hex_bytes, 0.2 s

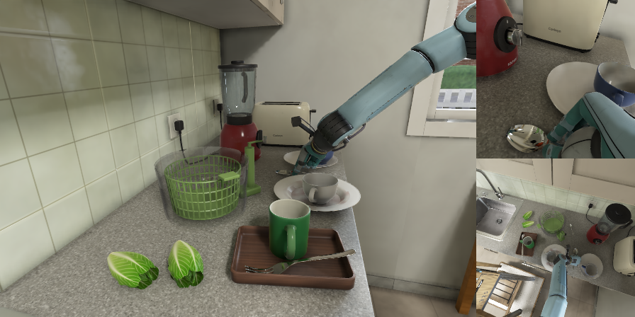R 186 353 872, -44 89 12, 27 0 96, 0, tips 15 37 125, 16 53 126, 6 43 74, -10 40 65, -21 39 59. Camera 370, -1 33 95, 100 3 0

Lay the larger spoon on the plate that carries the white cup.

8138057D5800800800FFF7F38028017F88128078008007F38008007F37F58007E5
